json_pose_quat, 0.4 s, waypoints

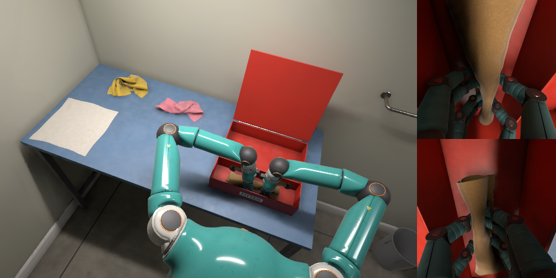R 437 -50 33, 11 0 -99, -99 0 -11, 3, tips 0 -22 144, 12 -4 145, -12 -1 146. L 444 15 35, 11 -23 -97, 99 2 11, 27, tips 0 25 145, 12 -21 146, -12 -18 146. Base. Camera -150 83 1053, 59 15 -79, 33 -94 7
{"right": {"position": [0.437, -0.050, 0.033], "rotation": [0.038, -0.707, 0.705, -0.038], "gripper": 0.003, "thumb": [0.000, -0.022, 0.144], "index": [0.012, -0.004, 0.145], "middle": [-0.012, -0.001, 0.146]}, "left": {"position": [0.444, 0.015, 0.035], "rotation": [0.121, 0.700, 0.702, -0.045], "gripper": 0.027, "thumb": [0.000, 0.025, 0.145], "index": [0.012, -0.021, 0.146], "middle": [-0.012, -0.018, 0.146]}, "base": [0.000, 0.000, 0.000]}

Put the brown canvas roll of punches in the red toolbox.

{"right": {"position": [0.439, -0.050, 0.033], "rotation": [0.034, -0.707, 0.705, -0.034], "gripper": 0.025, "thumb": [0.000, -0.024, 0.145], "index": [0.012, 0.020, 0.147], "middle": [-0.012, 0.021, 0.146]}, "left": {"position": [0.442, 0.015, 0.036], "rotation": [0.112, 0.703, 0.701, -0.054], "gripper": 0.024, "thumb": [0.000, 0.023, 0.145], "index": [0.012, -0.020, 0.146]}}
